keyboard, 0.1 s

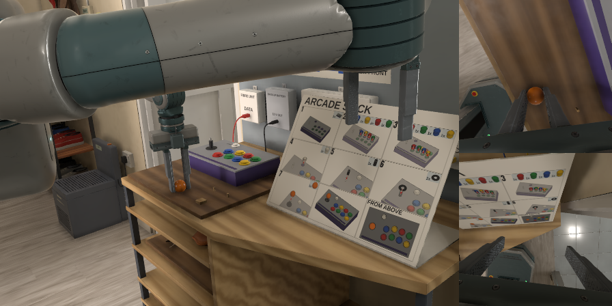R 250 225 794, 0 100 0, 41 0 -91, 128. L -178 467 1180, 0 100 0, 93 0 36, 33. Base. Camera 496, -2 31 95, 100 8 0

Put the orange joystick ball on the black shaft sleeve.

L> d1 r10 w3 x10
